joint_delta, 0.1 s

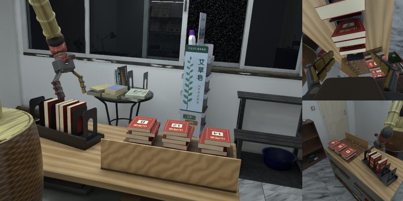R joints -7 32 26 80 -25 59 -41, 622 -26 229, -19 -39 -90, 90 -43 0, 124. Torso joints 404. Base. Camera -595 -602 588, 95 15 -27, 17 -98 5

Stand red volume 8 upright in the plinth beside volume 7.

R568469509528562443471500 B500500500
